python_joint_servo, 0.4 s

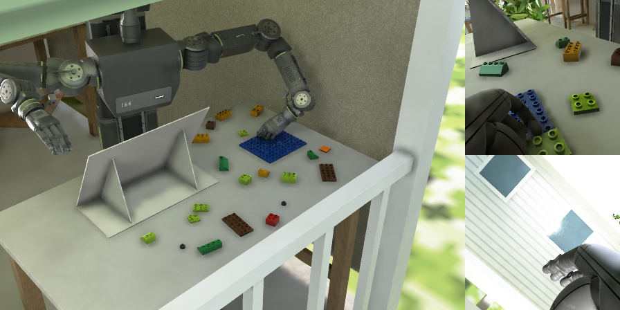R joints 43 107 -30 128 -98 29 -152, 470 -340 323, 48 13 -87, 84 22 50, 81, tips 13 -10 103, 18 89 104, 3 90 105, -11 90 102, -24 88 86. L joints 74 101 -111 100 132 -78 -88, 201 426 10, -46 -15 -87, -23 97 -4, 17, tips 15 -19 90, 15 -59 91, 5 -38 53, -9 -36 47, -18 -35 43. Torso joints 671. Base. Camera 1721 -504 1077, -74 39 -55, 46 89 0
right.servo_j([0.742, 1.872, -0.526, 2.231, -1.703, 0.503, -2.645])
right.gripper.move(0.081)
right.move_thumb(0.013, -0.010, 0.103)
right.move_index(0.018, 0.089, 0.104)
right.move_middle(0.003, 0.090, 0.105)
right.move_ring(-0.011, 0.090, 0.102)
right.move_little(-0.024, 0.088, 0.086)
left.servo_j([1.292, 1.763, -1.934, 1.742, 2.306, -1.357, -1.534])
left.gripper.move(0.017)
left.move_thumb(0.015, -0.019, 0.090)
left.move_index(0.015, -0.059, 0.091)
left.move_middle(0.005, -0.038, 0.053)
left.move_ring(-0.009, -0.036, 0.047)
left.move_little(-0.018, -0.035, 0.043)
torso.move(0.671)
base.move(0.000, 0.000, 0.000)

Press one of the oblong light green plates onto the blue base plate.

left.servo_j([1.295, 1.776, -1.920, 1.756, 2.300, -1.364, -1.523])
left.gripper.move(0.023)
left.move_thumb(0.015, -0.015, 0.090)
left.move_index(0.015, -0.062, 0.091)
left.move_middle(0.005, -0.037, 0.055)
left.move_ring(-0.009, -0.036, 0.048)
left.move_little(-0.018, -0.035, 0.044)
